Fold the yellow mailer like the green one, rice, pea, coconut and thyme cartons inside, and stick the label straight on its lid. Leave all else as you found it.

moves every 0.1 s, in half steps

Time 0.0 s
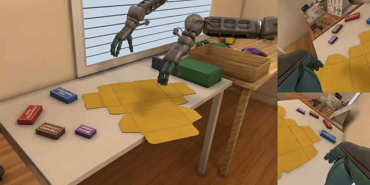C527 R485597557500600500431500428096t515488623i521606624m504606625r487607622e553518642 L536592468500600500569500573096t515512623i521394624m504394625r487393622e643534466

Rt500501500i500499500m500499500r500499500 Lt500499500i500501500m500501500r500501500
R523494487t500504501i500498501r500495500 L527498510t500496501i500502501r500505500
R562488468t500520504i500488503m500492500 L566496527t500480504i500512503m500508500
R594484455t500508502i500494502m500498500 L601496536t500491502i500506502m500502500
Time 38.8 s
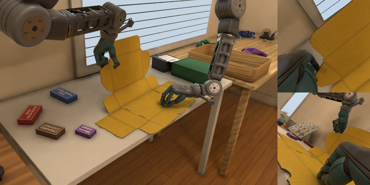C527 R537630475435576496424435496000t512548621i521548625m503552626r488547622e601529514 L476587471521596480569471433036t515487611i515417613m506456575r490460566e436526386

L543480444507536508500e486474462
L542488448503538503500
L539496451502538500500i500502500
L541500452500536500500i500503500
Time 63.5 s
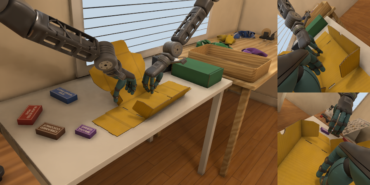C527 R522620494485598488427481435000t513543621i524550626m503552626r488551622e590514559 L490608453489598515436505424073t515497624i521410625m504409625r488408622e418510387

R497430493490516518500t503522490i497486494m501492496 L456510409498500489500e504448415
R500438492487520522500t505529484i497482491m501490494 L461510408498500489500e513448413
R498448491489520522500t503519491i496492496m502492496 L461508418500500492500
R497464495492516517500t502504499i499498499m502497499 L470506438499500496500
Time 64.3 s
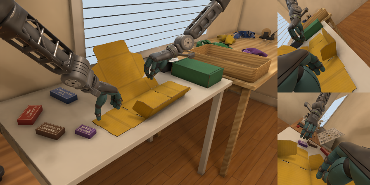C527 R520603491461590482422457454000t514554618i523547623m503550626r488551622e608507551 L478611428499599513436509424073t515497624i521410625m504409625r488408622e425495360

R498480498494508509500 L486504470500502498500
R498482500496506507500t497488504i501503502 L486504470e544490456
R499484496496506507500 L486504472498500498500e538490465
R499484496496506507500t497487504i502503502 L486504472498500498500e525490477
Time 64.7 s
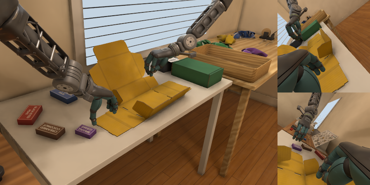C527 R520599490455587481423451459000t514554618i524548624m503550625r488551622e610505549 L475611421501599512436510424073t515497624i521410625m504409625r488408622e433493352

R499484496496508507500 L487502477500500498500e516490485
R498484498496508507500 L485502476500500498500
R499476494494510511500t496488504i501503501 L480504461499500496500
R498460491490514516500t496488503 L469508436499500494500
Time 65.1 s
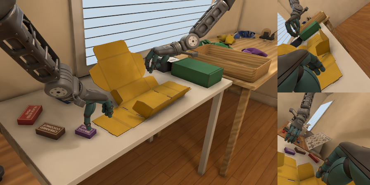C527 R519594490448583481424445466000t514553618i525548625m503549625r488551622e612504547 L472612413503599512436511424073t515497624i521410625m504409625r488408622e436490348

R497448487489520522500i502503501 L461508416500500492500
R497446487489522524500t495488504e516494483 L456508411498500491500
R498458491490518518500t495489504e510496490 L464508431499500494500
R498478500t495489503i502504501e505498495 L481504467
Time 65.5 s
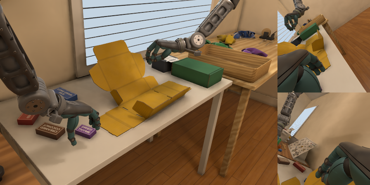C527 R518583488435574482429432481000t514552617i525548625m503548624r488551622e616503544 L464614397509599511436514424073t515497624i521410625m504409625r488408622e438486345

hold
hold
hold
hold
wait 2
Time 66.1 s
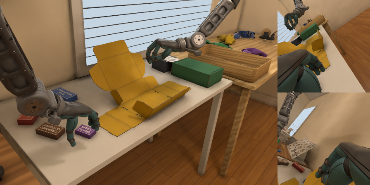C527 R518583488434573482429432481000t514550617i525548625m504548624r488551622e616503544 L464614397509599511436514424073t515497624i521410625m504409625r488408622e438485345

L500502500
hold
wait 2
Lt504497501i500496500m500499500
Lt529482500i501485497m500490500r499496500
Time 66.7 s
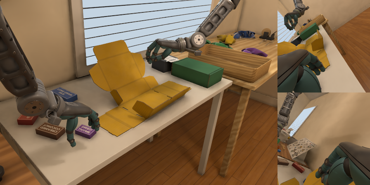C527 R518583488434573482429432481000t514550617i525548625m504548624r488551622e616503544 L464614397509599511436514424073t516497624i521409625m504409625r488408622e438486345

Lt551456488i502471490m500468497r498483498
Lt550433469i504463482m500455489r497463489
Lt519424455i504469481m500453479r496458481
Lt490440460i503481486m500474485r497469480
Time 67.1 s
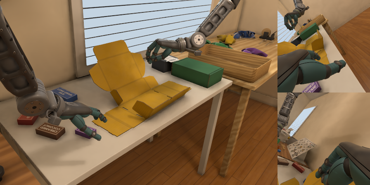C527 R518583488434573482429432481000t514550617i525548625m504548624r488551622e616503544 L464614397509599511436514424050t577430596i525369609m504361615r485372612e438486345

Lt481466477i501491492m500489491r498485487
Lt487488493i501493492m500494494r499493493
Lt493497500
R483504513 L498506500t496499501
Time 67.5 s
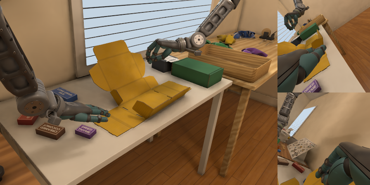C527 R518583488434573482429432481000t514550617i525548625m504548624r488551622e616503544 L464614397509599511436514424030t557397575i527358598m504347603r483355598e438486345

R451514538 L498518498t498499500i500499499m500498498
R426520560 L497528497m500498498
R418520566t495490503 L495530497
R420520567 L495530495
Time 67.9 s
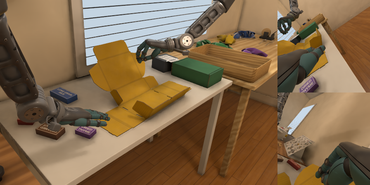C527 R505587498434573482429432481000t514550617i525548625m504548624r488551622e610508546 L463619396509599511436514424030t556396575i527357597m504345601r483355598e440490346

R422520567 L495530495t500500499
R428522560 L497530497m500501501
R440524550 L498530500
R453528539 L500530500m500501501
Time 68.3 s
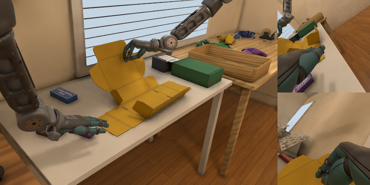C527 R490591511434573482429432481000t514550616i525548625m504548624r488551622e601514550 L463625396509599511436514424030t555396574i527357597m504346601r483355598e443496347

R465532529500500500500 L502530500
R470534524 L502530500
R473534523 L500530500
R473534523 L500530502
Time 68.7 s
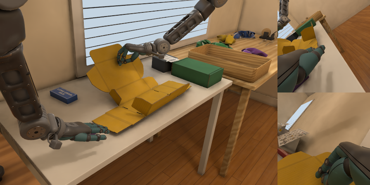C527 R483598516434573482429432481000t514550616i525548625m504548624r488551622e593519551 L463632396509599511436514424030t555396574i527357597m504346602r483355598e446502349

R475534521 L502532502
R480526516 L502524502
R490514508 L502512500
hold
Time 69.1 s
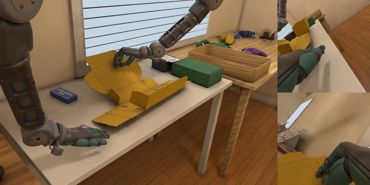C527 R479604520434573482429432481000t514550616i525548625m504548624r488551622e587522551 L463637396509599511436514424030t555396574i527357597m504346602r483355598e448507351

hold
hold
hold
hold
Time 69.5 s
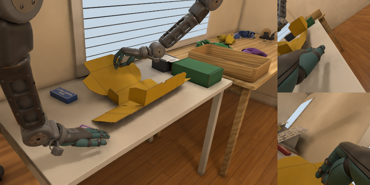C527 R479604520434573482429432481000t514550616i525548625m504548624r488551622e587522551 L463637396509599511436514424030t555396574i527357597m504346602r483355598e448507351

L501500504
Rm500502501 L516500522
L532500540
Rt495491503 L542500550
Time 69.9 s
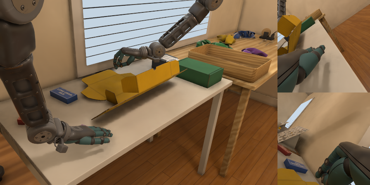C527 R479604520434573482429432481000t514550616i525548625m504547624r488551622e588522551 L467637400509599511437514424030t555396574i527357597m504346602r483355598e448507352

R505500497500500498500 L539500545
R533506479504494489500 L523500527
R564512461509490477500 L508498510
R583514448510488472500
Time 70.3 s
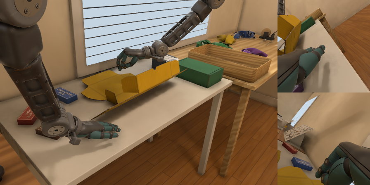C527 R486605516441579483425439476000t514550616i525548625m504547624r488551622e592520552 L472637407509599511437514424030t555396574i527357597m504346602r483355598e449509353

R583514446510486472500
R581516448510486472500
R578518449510486472500
R571524454510484473500
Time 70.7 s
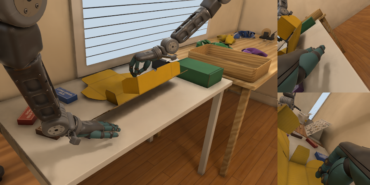C527 R504609505461591484417458464000t514550616i525548625m504547624r488551622e601514550 L472636407509599511436514424030t555396574i527357597m504346602r483355598e449509353

R561532462509480475500i501504501
R550542470511476478500
R540550474510472482500
R533556479510472484500
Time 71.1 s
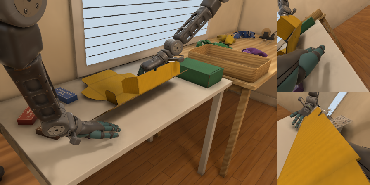C527 R516618498478597487419474447000t514549616i525548625m504547624r488551622e597514554 L472636407509599511437514424030t555396574i527357597m504346602r483355598e449509353

R528556484509474486500
R519554488506482489500
R507548495 L502494502
R502530498 L501464515
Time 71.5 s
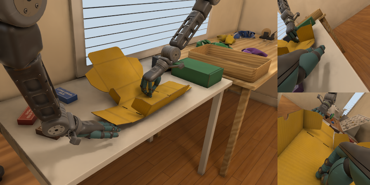C527 R520629496487599489425483436000t514549616i525548625m504547624r488551622e588518556 L472636407509599511436514424030t555396574i527357597m504346602r483355598e449508353

R502512500 L504428528500500498500
L508414541503500497500
L514418550506500493500m500500499
Ri502505502 L525432563510500490500
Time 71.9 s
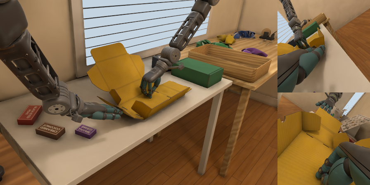C527 R520629495486598488425482436000t514549616i525547625m504547623r488551622e587518556 L474620415511599513437517424029t555396574i527357597m504348604r483355598e440498350

L531446572515500489500
L540464580515500487500m500499498e510524508
L543478583515500487500m500499499
L545494585515500487500
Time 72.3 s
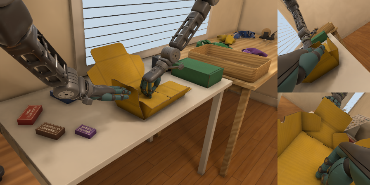C527 R520629495486598488425482436000t514549616i525548625m504547624r488551622e587518556 L481612432519596523439530427029t555396574i527357597m505349603r483355598e441502352

L545508583517500487500
L548520580517500485500
L547526565515498487500m499499499
L520514511505498495500
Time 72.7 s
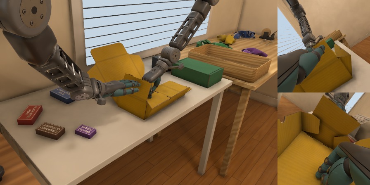C527 R520629495486598488425482436000t514549616i525548625m504547624r488551622e587518556 L492615449528590534442544431029t555396574i527357597m505348603r483355598e449516359

L491498449495498503500m498498499
L471488416490498508500
Ri501504501 L474486414490496506500m500499499
Rm500503501 L477488417492496507500m501499498
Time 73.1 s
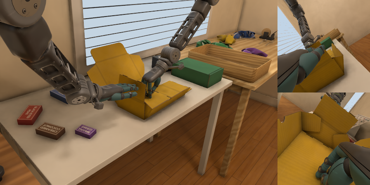C527 R520629495486598488425482436000t515549617i525549625m504547624r488551622e587518557 L488614435525592530443539428030t555396574i527357597m503346601r483355598e448507352

L485488417492496507500m501499499
L513482423490488508500m501499498
L544476430490478508500m501497497
L570470433490472506500m501499499
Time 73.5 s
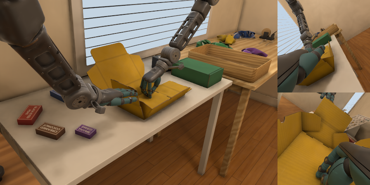C527 R520629495487598488425482436000t515549616i525549625m504547624r488551622e587518557 L490610419517595526448531421030t555396574i527357597m504346601r483355598e451496344

L573470438490472506500m500501500e573450456
L560478450490478506500m500502502e560458468
L543486464493486505500e545470479
L532488474495488503500e532478486
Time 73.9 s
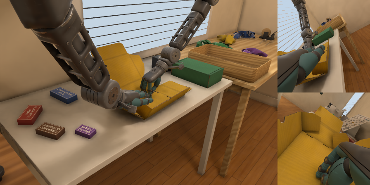C527 R520629495487598488425482436000t515549616i525549625m504547624r488551622e587518557 L502605408510597522460524411030t555396574i527357597m504347602r483355598e464487336

L528488473495488503500e512482492
L528490473495488503500e495488497
L518494481e490494500
Rt495491503
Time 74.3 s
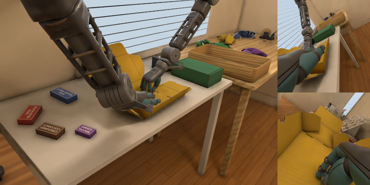C527 R520629495487598488425482436000t515549616i525549625m504547624r488551622e587518557 L507603403507598520467521408030t555396574i527357597m504347602r483355598e464484335

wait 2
Rm500502501
hold
L498498500
hold
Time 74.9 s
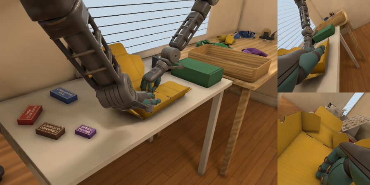C527 R520629495487598488425482436000t515548616i525549625m504547623r488551622e587518556 L507603403507598520466521408030t555396574i527357597m504347602r483355598e464484335

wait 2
Lt503502501i500501502
Lt519519512i498509510m500506506r500502502
Lt521547530i496521519m500517514r502510509
Lt499575544i495527521m500532519r503517514
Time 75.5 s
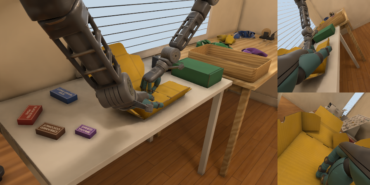C527 R520629495487598488425482436000t515548616i525549625m504547623r488551622e587518556 L507603403507598520466521408040t573415587i525366607m504354609r483359601e464484335

Lt456589538i496526516m500533515r504526518
Lt446570520i498518509m500524509r503521512
Lt460541503m500515503r502517508
Lt482518497r501511504
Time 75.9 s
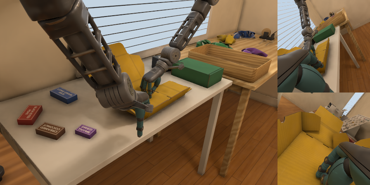C527 R520629495487598488425482436000t515548616i525549625m504547623r488551622e587518556 L507603403507598520466521408096t526505625i521396625m504389625r487386619e464484335

Lt493507498
L499498504498494502500t493487500i500510500m499513500r500515501e500500500
L501492513497486505500t495483501m499513500e504500499
L502488521494480509500t497485500i500510499m500513500r500511500e504500499
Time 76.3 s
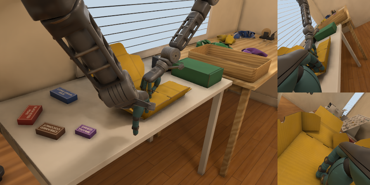C527 R520629495487598488425482436000t515548616i525549625m504547623r488551622e587518556 L507603404505598519471519406080t516500624i521406626m504403625r488403622e464484335

L503488523492476510500t499494500i500510499m500513500r500512500e511502498
L504488528490474510500t500494500i500505500m500511500r500512500e519504498
L508486528490472510500i500506500m500505500r500505500e527506498
L506484536487470512500i500502500m500499500r500503500e539512500
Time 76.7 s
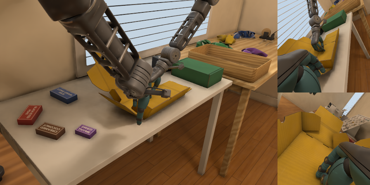C527 R520629495487598488425482436000t515548617i525549625m504547623r488551622e587518557 L508600410495599513487512402061t515491624i521414625m504416625r488415622e468485335

L510484541485468511500t500490500i500507500m500502500e553516501
L510486547483466511500t500497500i500502500m500502500e558524506
L512486550482466508500t500501500e555534512
L515490554485466505500e547546520
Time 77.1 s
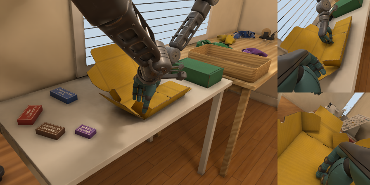C527 R520629495487598488425482436000t515548617i525549625m504547623r488551622e587518556 L510596419486599499512501401054t515486624i521418625m504417625r488416622e479490336

L518494557487468501500e543554528
L520498560490470498500e538560533
L522504560493472496500e535564538
L526508561497472495500e536562543
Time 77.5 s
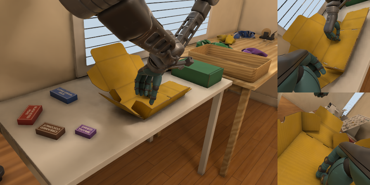C527 R520629495487598488425482436000t515548617i525549625m504547623r488551622e587518557 L514596432489599489534493406057t515489624i521418625m504417625r488416622e487503343

L531512564501472494500e551550546
L535518567504470493500
L538522570508468493500
L542528572510466494500
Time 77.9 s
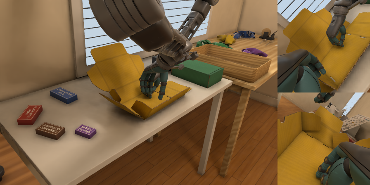C527 R520629495487598488425482436000t515548617i525549625m504547623r488551622e587518556 L521599446496599490553493416057t515489624i521418625m504417625r488416622e500512353

L544530571511464494500t500498500i500502500m500503500r500503500
L544532569515464497500t500495500i500503500m500501500
L542536562515466499500t500498500i500502500m500502500
L528552539508478500500t500494500i500503500m500502500
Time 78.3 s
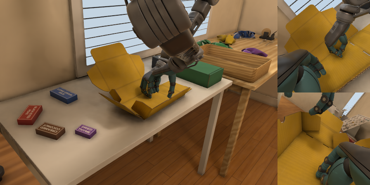C527 R520629495487598488425482436000t515548617i525549625m504547623r488551622e587518557 L531606461500600498573499432052t515486624i521420625m504418625r488419622e514518368

L509568516504492501500t500496500i500504500m500504500r500505500
L490568508t500496500i500505500m500505500
L478554516500500500500t500493500i500509500m500509500r500509500
L470538524t500497500i500501500m500501500r500505500
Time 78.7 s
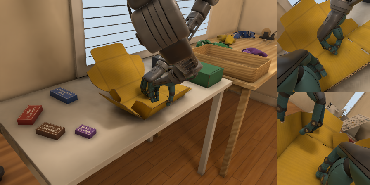C527 R520629495487598488425482436000t515548617i525549625m504547623r488551622e587518557 L531619465500600500576500435040t515480624i521426625m504425625r488425622e515524377

L468530526t500487497i500506499m500503499r500505500e482522525
L481532512t501478494i500510497m500504498r500503500
L498536498t503468489i500518496m500509498
L506526493t503472489i500514496
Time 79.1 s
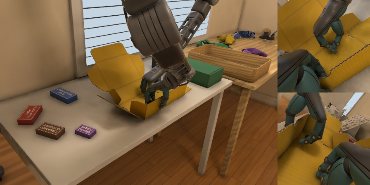C527 R520629495486598488425482436000t515548617i525549625m504547623r488551622e587518557 L528626467500600500576500435015t516464621i521438622m504430623r488430622e512527382

Lt503477491i500511497m500508499r500504500
Lt502489497i500504500r500506500
Lt502484494i500508498m500506499
Rt496492502 Lt503484493
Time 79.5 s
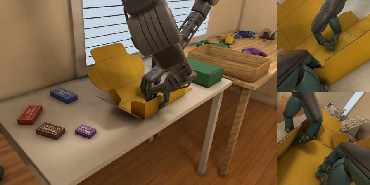C527 R520629495486598488425482436000t515547617i525549625m504547623r488551622e587518557 L529627467500600500576500435001t516457619i521444622m504439622r488435622e512528382

Lt503480491i499511496m500506499r500505500
Lt503479491i499512496r500505500
Lt503479490i499513495
L491504504t504478490m501503500r500502500
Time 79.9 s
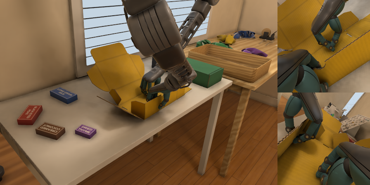C527 R520629495486598488425482436000t515546616i525549625m504546623r488551622e587518557 L529627467500600500576500435000t515456620i520444623m504443622r488440622e512528382

R503492503i502506502m500506502r499503501 Lt504478489
R503450505t495477505i502520504m499518504r499511502 Lr500501500
R506408511t495465505i500534503m499536504r499529502 Lt504477488i500517493m500506498r500503500
R521396525t499461502i499536500m500534500r500531500
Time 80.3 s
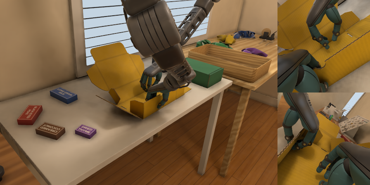C527 R521620496487599489425483436026t511526621i527569629m503565627r487564624e592512559 L528627467500600500576500435000t516455620i520443623m505442623r488441622e512528382

R533418528500500502500t501474500i498522499r501521499 L493506494r500506498
R538458512498498502500t502487500i497510498m501512498r501511498 L485506484r501506497
R538490494497496503500t502498501i497504499r501508498 L477506475
R538502486497496503500i498502499r500506499 L475506466
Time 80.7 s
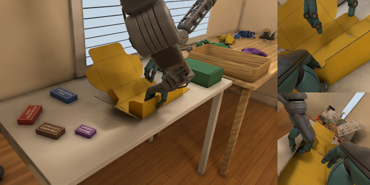C527 R528609499486598488426482435075t512501622i524592627m504590625r488588622e599502563 L525627466500600501576501435000t516456620i519444624m504443623r488443622e511527380

R542502485497496503500t501501501i498500499 L477506466r500504499
R539502488497496503500t501500501i499499499 L476506468
R539504488497496503500t501500501i499499499 L474506468
R540504486498496502500 L473506465
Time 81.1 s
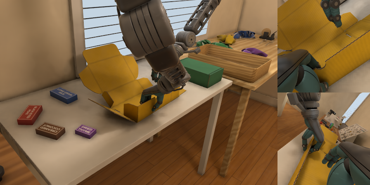C527 R537609497484598486428478434074t514502624i522592626m504591625r487591622e602500562 L521627460500600501576501434000t516456620i519444624m504443623r487443622e508526374

R540502486498496502500 L475506466
R537502488497494503500t501501500i499499499 L477506466
R540502486 L478506471496500499500
R539502488498496502500t501501501 L481506475495500497500
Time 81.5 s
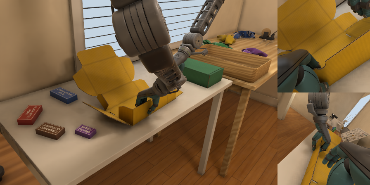C527 R545609494483597484431476432073t514503624i521590625m504591625r487591622e605498561 L516627455500600500575500434000t516456620i519444624m504443623r487443622e505524370

R542502487495496503500e501494504 L485508483491500492500
R539502488495496503500 L490510490488500489500i501518492r500502499
R539502488498496502500 L491512492486500487500
R540502486498494502500 L493514492485498484500
